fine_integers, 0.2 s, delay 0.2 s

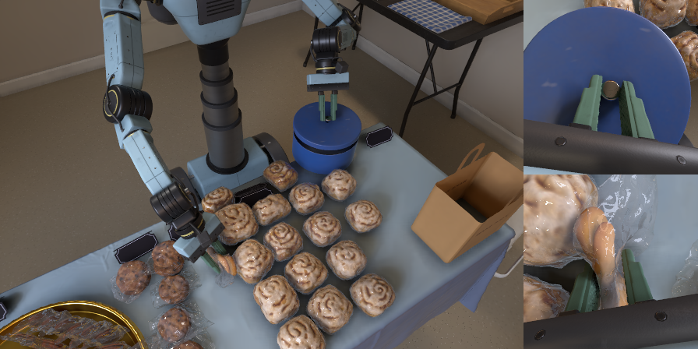R 653 -303 18, 46 25 -85, 40 -92 -6, 24. L 457 151 142, 52 -26 -81, -44 -90 0, 20. Camera 1051 -402 809, -57 32 -76, 50 87 -2
65329,-30254,1782,-28173,-5648,-7798,2407,45665,15126,14201,27916,-6446,8989,1994

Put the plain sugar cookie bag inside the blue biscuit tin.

65219,-30293,1495,-28224,-5644,-7684,1986,45684,15137,14212,27918,-6453,8969,0
